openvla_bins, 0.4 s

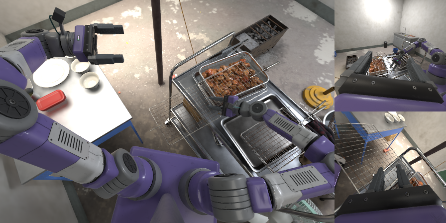R 224 -47 837, -71 -21 67, 6 -97 -24, 34. L -145 -205 499, 99 -5 10, 8 96 -28, 94. Camera 929, 0 -40 -92

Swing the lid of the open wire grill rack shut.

115 199 100 183 107 65 93 128 128 128 128 128 128 255
